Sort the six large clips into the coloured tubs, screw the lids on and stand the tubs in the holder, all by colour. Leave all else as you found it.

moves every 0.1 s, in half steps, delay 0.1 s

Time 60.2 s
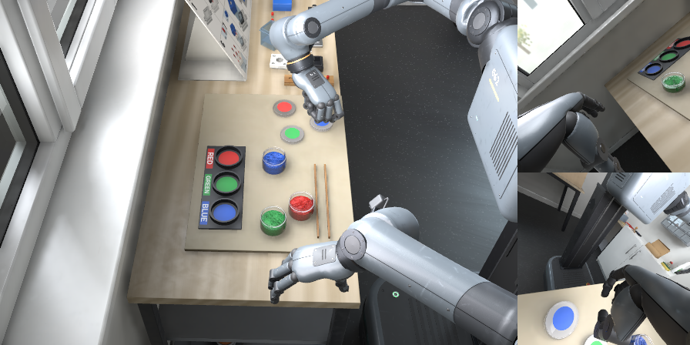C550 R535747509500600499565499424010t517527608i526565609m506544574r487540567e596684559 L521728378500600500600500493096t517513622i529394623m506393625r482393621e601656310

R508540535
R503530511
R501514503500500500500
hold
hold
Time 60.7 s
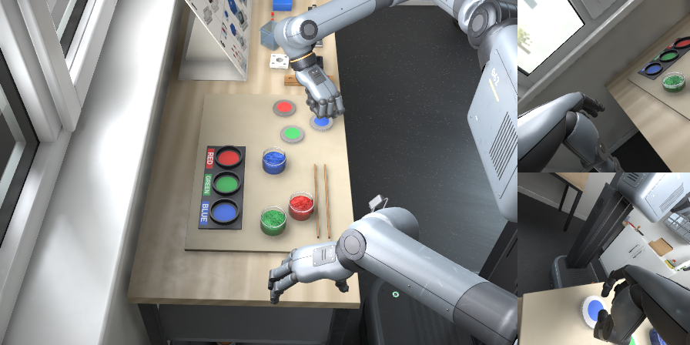C550 R537754516501600498565498424010t517527608i526565609m506544574r487540567e598685559 L521728378500600500600500493096t517513622i529394623m506393625r482393621e601656310

hold
Rt500497504i500504506m500500505
Rt500487512i501517514m500506523
Rt500473515i503531515m500529543
Rt500468510i503531508m500552542
Rt500474502i502522499m500551524
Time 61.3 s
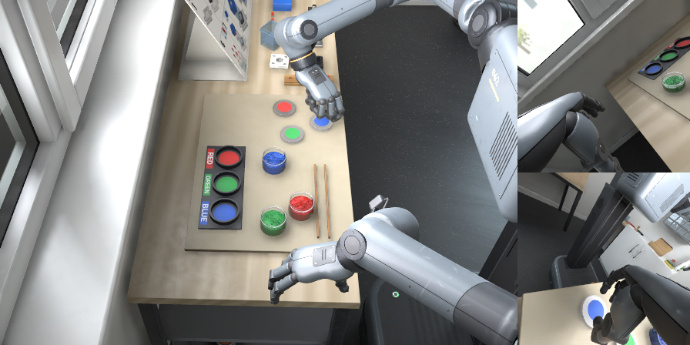C550 R537754516501600498565498424051t517508622i528591625m506559611r487540567e598685559 L521728378500600500600500493096t517513622i529394623m506393625r482393621e601656310

Ri501510498m500535506
Rt500494499m500517500
hold
hold
R501504498t501503501i499492501m500496499
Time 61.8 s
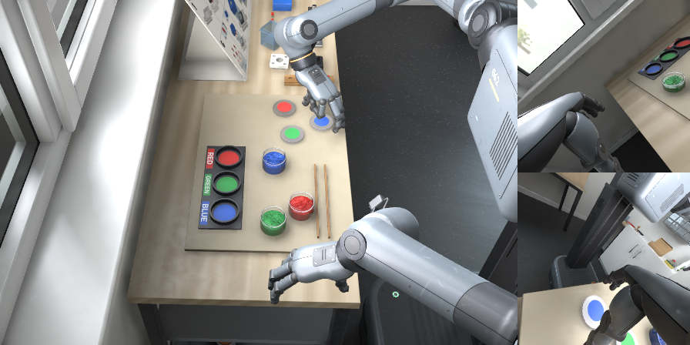C550 R537754516501600498565498424096t516487622i529607623m506606625r487540567e598685559 L521728378500600500600500493096t517513622i529394623m506393625r482393621e601656310

R499520497t500509502i499486502m500490500
R499530497t500514502i499486501m500488500
R500524500t500512501i500495500m500489500
R502514501i500497500m500495500
R500506500m500497500
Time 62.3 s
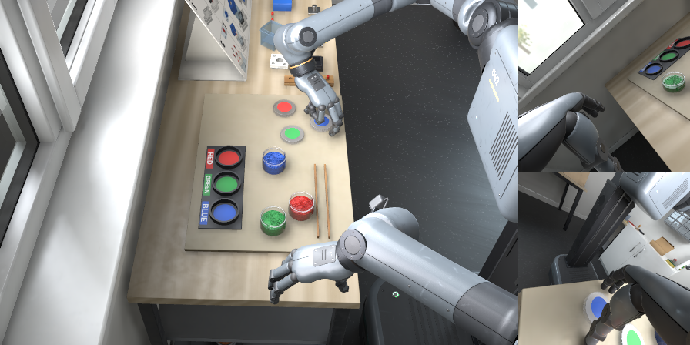C550 R536759516501600498565498424075t517501625i528592625m506593625r487540567e597688559 L521728378500600500600500493096t517513622i529394623m506393625r482393621e601656310

R501506498501500498500t500497500i500498500m500498500
R500504500t501508501i500494500m500493499r500500498
Rt501517501i499490500m500490499r500500497
Rt501523500i499489500m500489499r500500497
Ri500493500m500494500r500500497
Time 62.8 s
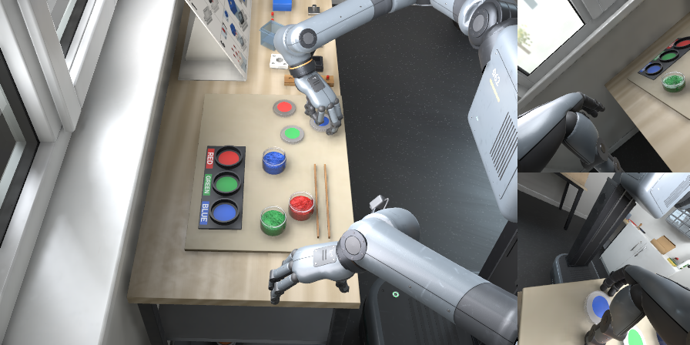C550 R536759516500600500565500424064t517503625i527583625m506583624r487540564e597688559 L521728378500600500600500493096t517513622i529394623m506393625r482393621e601656310

Rt500498499i501508500m500508501r500500499
Ri501512500m500511501r500500504
Rt501494498i501510499
Rt500498499i500497500m500494500
Rt500505500i499489500m500488500
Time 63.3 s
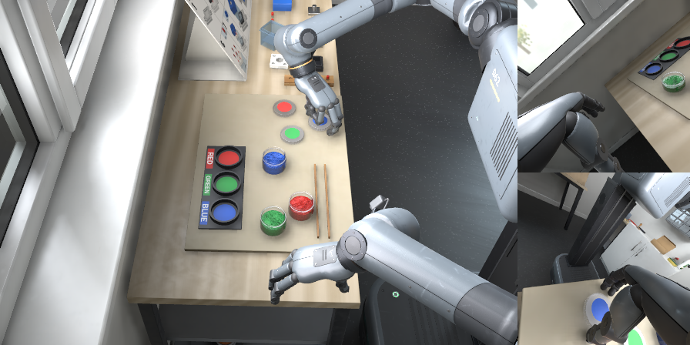C550 R536759516500600500565499424070t517503624i528591625m506590625r487540567e597688559 L521728378500600500600500493096t517513622i529394623m506393625r482393621e601656310

Rt500511500i499488500m500488500
Rt500513500i499490500m500495500
Ri500495500m500495500
Rt501502501i500499500m500499500
Rt501510500i500495499m500494499r500500498
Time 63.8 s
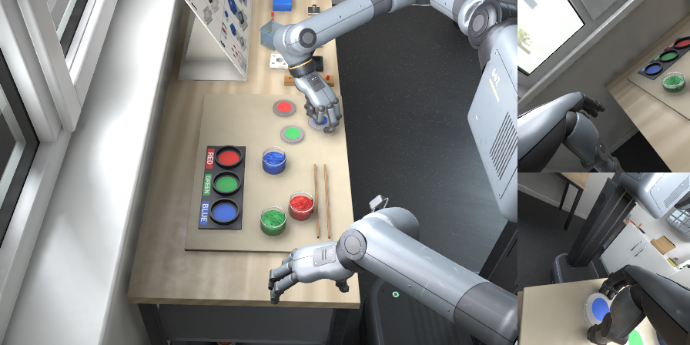C550 R536759516501600500565499424055t516507623i526579625m506578625r487540567e597688559 L521728378500600500600500493096t517513622i529394623m506393625r482393621e601656310

Rt502520499i499491499m500491498r500500497
Rt502526497i499489498m500489497r500500497
Rr500500497
R503502499t502527497i499488498m500489497r500500497
R500496500m500488497r500500497
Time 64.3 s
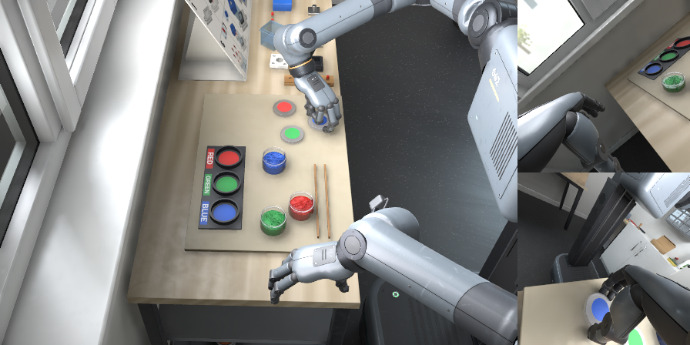C550 R536759516500600500565500424052t516508624i526577625m506576624r487540563e597688559 L521728378500600500600500493096t517513622i529394623m506393625r482393621e601656310

R496488502r500500497
R495474501r500500497
R491464492
R474456469500502500500r500501498
R455452446500504500500
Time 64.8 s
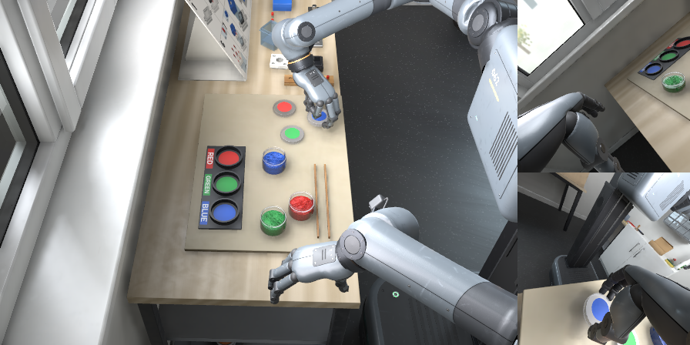C550 R534753515501600499565499424052t516508624i526577625m506576624r487540559e595687558 L521728378500600500600500493096t517513622i529394623m506393625r482393621e601656310

R441462426498504499500
R433472417r500501499
R429476412498504499500
R431478413
R438482417500504500500
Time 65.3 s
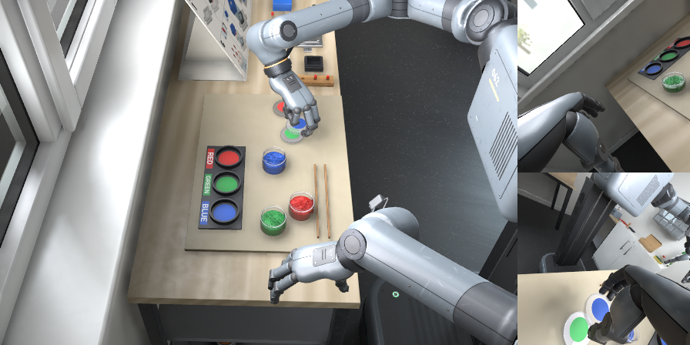C550 R517744494502600498562497421052t516508624i526577625m506576624r487542557e575695546 L521728378500600500600500493096t517513622i529394623m506393625r482393621e601656310

R443486427
R459494448499502502500
R474502469
R489506487
R498508496
